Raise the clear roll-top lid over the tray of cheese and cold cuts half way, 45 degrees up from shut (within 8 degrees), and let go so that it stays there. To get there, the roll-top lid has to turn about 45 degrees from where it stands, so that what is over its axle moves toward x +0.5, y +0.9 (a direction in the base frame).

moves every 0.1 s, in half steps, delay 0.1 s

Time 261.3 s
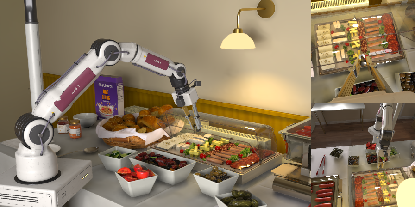C513 R543633720533592519571489431022

hold
hold
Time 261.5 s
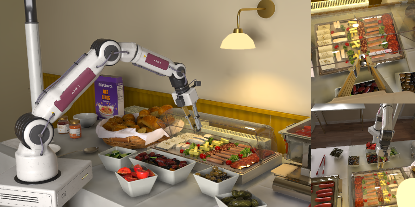C513 R543633720533592519571489431022

hold
hold
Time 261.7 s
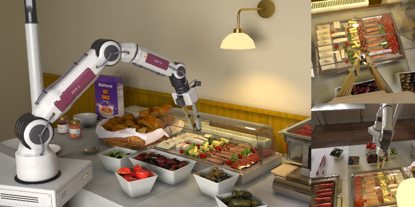C513 R543633720533592519571489431032

hold
hold
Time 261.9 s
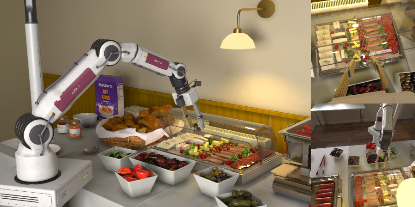C513 R543633720533592519571489430061

hold
R496490499
R489472494
